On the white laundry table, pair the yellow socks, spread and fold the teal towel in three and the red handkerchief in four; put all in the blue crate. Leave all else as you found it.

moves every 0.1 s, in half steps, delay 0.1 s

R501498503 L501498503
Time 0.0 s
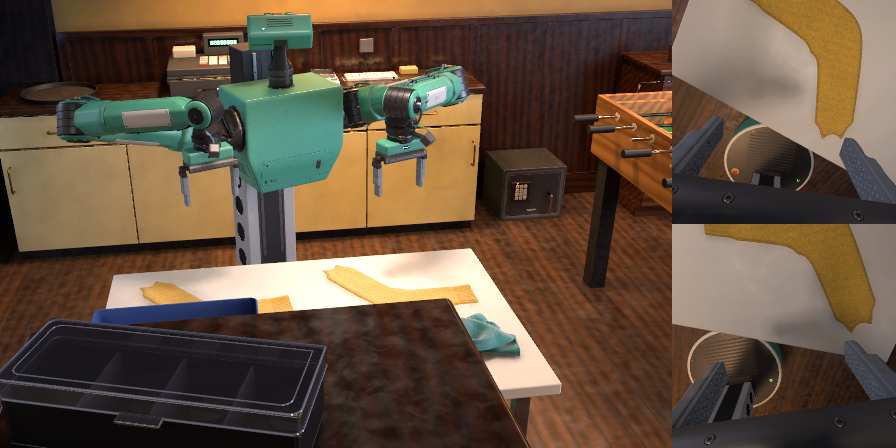C525 R424677683500600499413500451110e340638720 L538677693500600500413500450110e577634777

B503499497
B512498488
B524495475
B535492464
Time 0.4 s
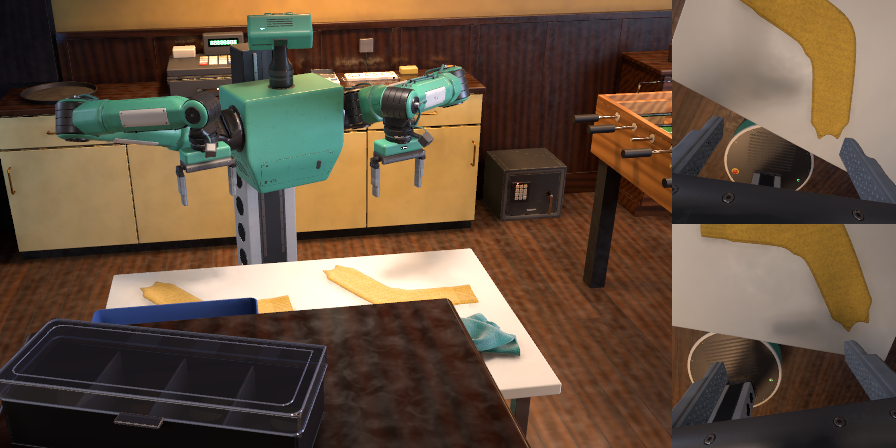C525 R422677682500600499412500453110e339638720 L536677689500600500412500453110e576634774

B543489455
R498500499 L498500499 B549488449
B554486443
B554486443
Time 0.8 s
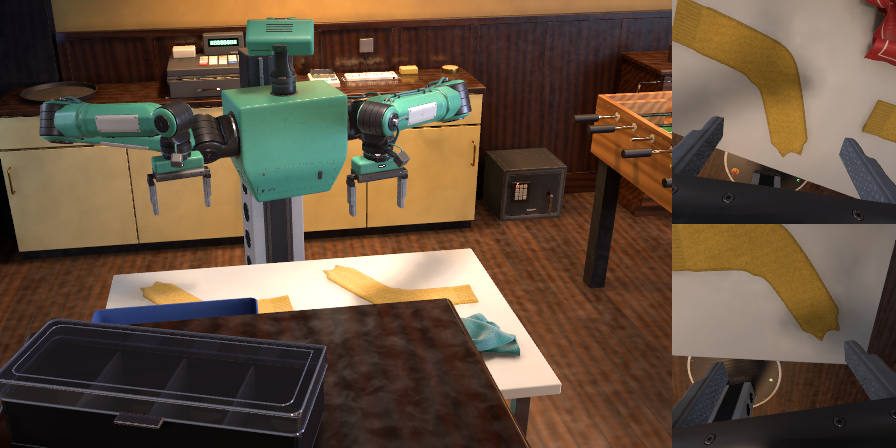C525 R406677668500600500406500466110e330638718 L521677660500600501406500465110e572634742

B551487446
B546489452
B538491460
B528493469
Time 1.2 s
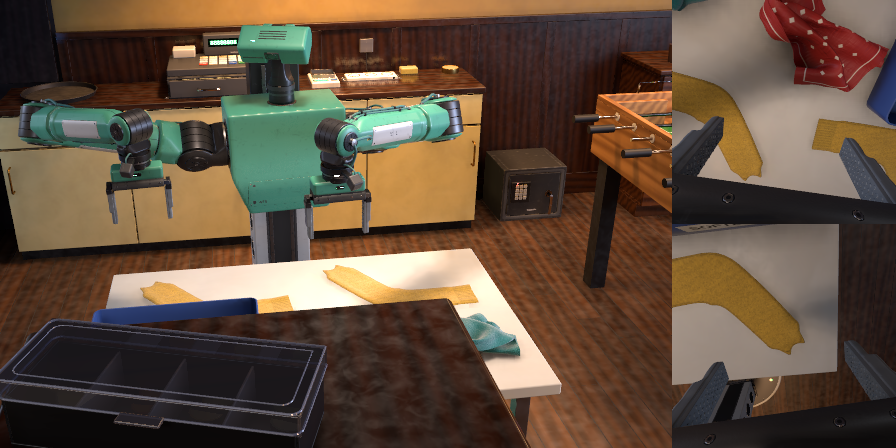C525 R387677656500600500402500480110e319638717 L498678630500600501402501479110e562634703

B516496482
hold
hold
hold
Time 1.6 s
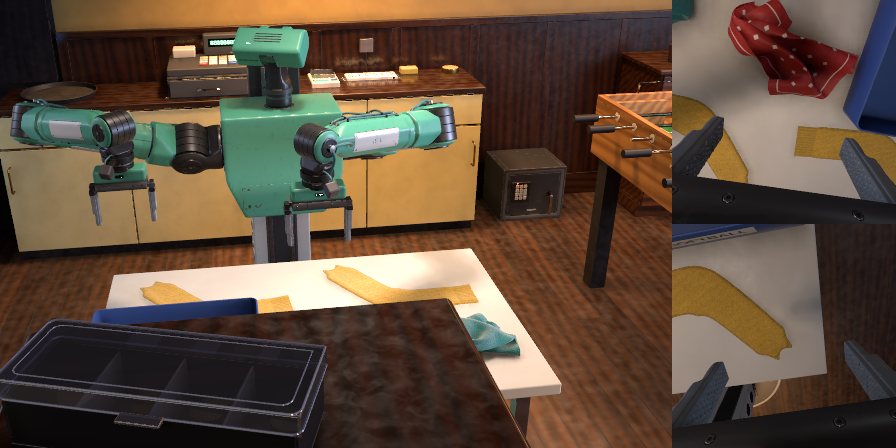C525 R381677654500600500401500485110e314638718 L491677624500600500401500484110e557634689

hold
hold
hold
hold
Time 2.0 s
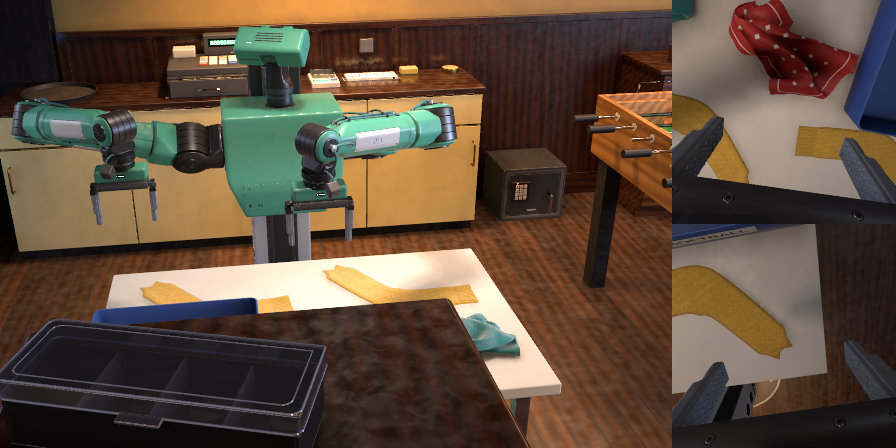C525 R380677654500600500401500485110e314638717 L491678623500600501401500484110e556634689

hold
R501496503 L501496503
R501488503e501488496 L501488503e495492496
R501472503e501472496 L501474503e497476497
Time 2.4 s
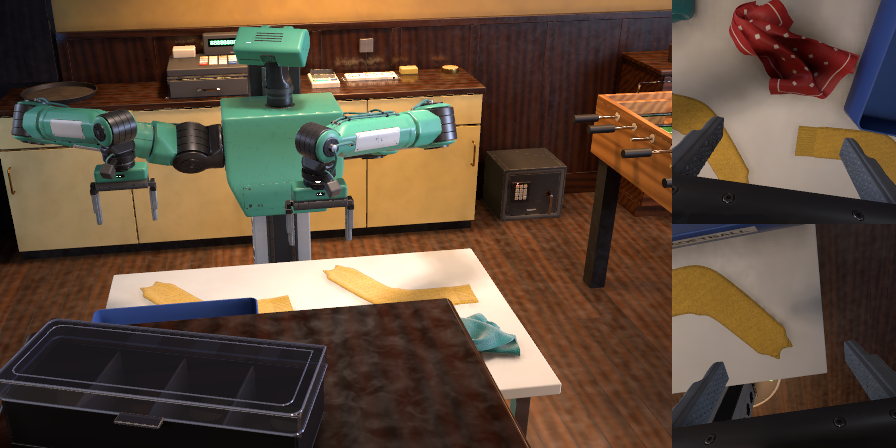C525 R381677654500600500401500485110e314638717 L491677623500600500401500484110e556634689

R501458503e503456497 L501458503e497462497
R503448503e503452497 L503448503e494456498
R503440503e504452495 L503442503e492454499
R501450503e503456497 L501450503e494460498
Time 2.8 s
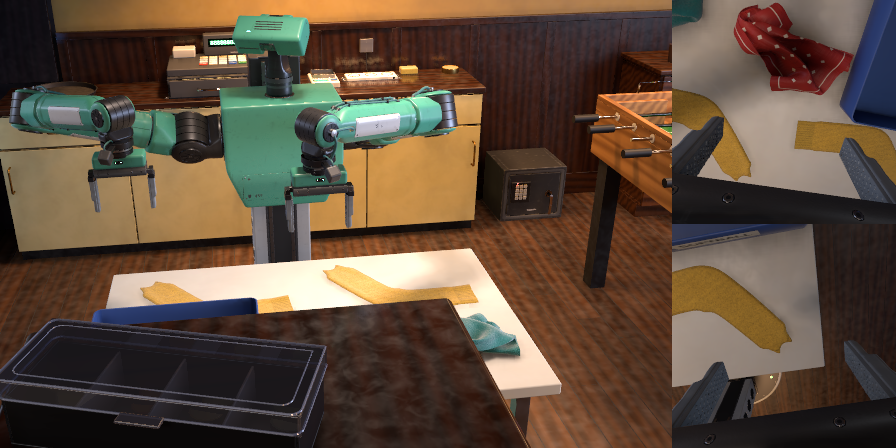C525 R381668654500600500401500485110e314631717 L491668623500600500401500484110e556626689

R501458503e501458496 L501458503e495464496
R501456503e501456496 L501458503e495462496
R501456503e501456496 L501458503e497460497
R501454503e503454497 L501454503e497458497
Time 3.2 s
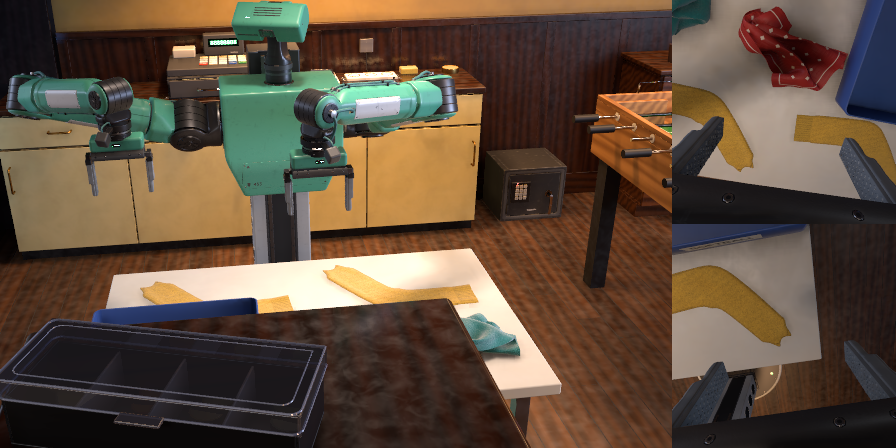C525 R381658654500600500401500485110e314622717 L491659623500600501401500484110e556617689

R501454503e503454497 L503454503e496458499
R503456503e503456497 L503456503e496460499
R503462503e501460496 L501464503e497464497
R501476503e501466496 L501476503e497474495
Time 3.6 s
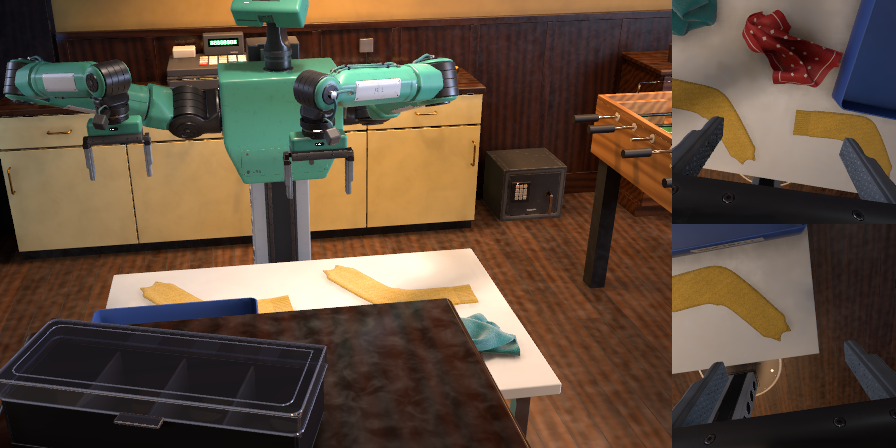C525 R381649654500600500401500485110e314612717 L491650623500600500401500484110e556608689

hold
R501498503
hold
hold
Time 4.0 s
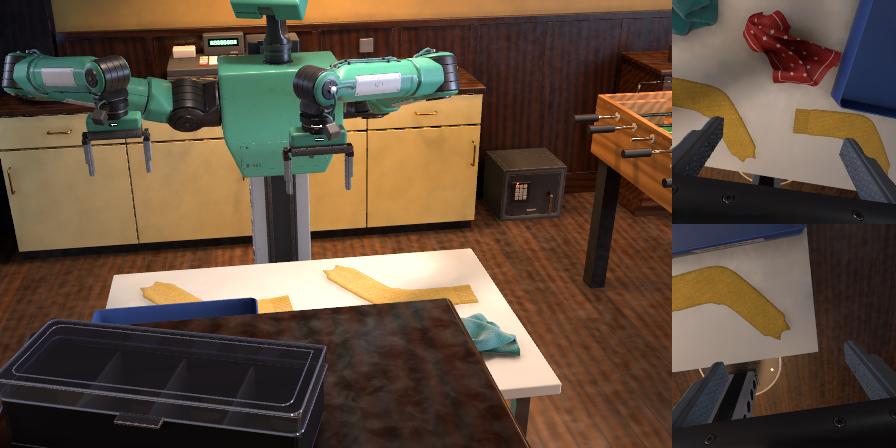C525 R380648654500600500401500485110e314609717 L491648623500600501401500484110e556605689

hold
R525508513500506500496 L519508513500500500496
R550522521500512500490 L539522521500500500490
R575534529500516500500 L560536528
R588540533500520500494e530470466 L570542532499500502494
